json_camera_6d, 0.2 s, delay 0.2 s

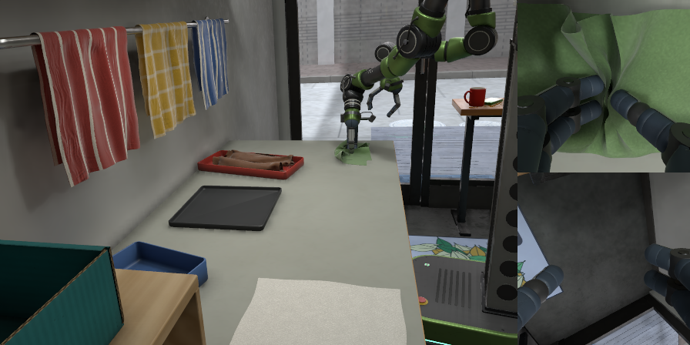R 509 -263 1887, -28 85 45, -87 -42 24, 65, tips 0 -42 145, 12 41 147, -12 41 147. L 352 -91 1699, 6 94 34, -23 34 -91, 5, tips 0 14 146, 12 -9 146, -12 -8 147. Base. Camera 515, -6 -94 -33
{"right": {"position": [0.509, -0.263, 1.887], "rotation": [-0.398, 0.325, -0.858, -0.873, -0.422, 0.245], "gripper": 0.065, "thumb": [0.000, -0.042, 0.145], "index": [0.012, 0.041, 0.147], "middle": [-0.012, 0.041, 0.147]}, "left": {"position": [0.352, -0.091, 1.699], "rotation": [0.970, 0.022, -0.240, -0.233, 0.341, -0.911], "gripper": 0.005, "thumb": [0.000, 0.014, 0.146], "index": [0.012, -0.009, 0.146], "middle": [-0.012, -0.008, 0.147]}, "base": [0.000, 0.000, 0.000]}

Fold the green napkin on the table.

{"right": {"position": [0.508, -0.263, 1.887], "rotation": [-0.398, 0.326, -0.858, -0.873, -0.422, 0.245], "gripper": 0.066, "thumb": [0.000, -0.042, 0.145], "index": [0.012, 0.041, 0.147], "middle": [-0.012, 0.041, 0.147]}, "left": {"position": [0.352, -0.088, 1.699], "rotation": [0.971, 0.021, -0.239, -0.232, 0.340, -0.911], "gripper": 0.000, "thumb": [0.000, 0.012, 0.146], "index": [0.012, -0.001, 0.147], "middle": [-0.012, -0.007, 0.146]}, "base": [0.000, 0.000, 0.000]}
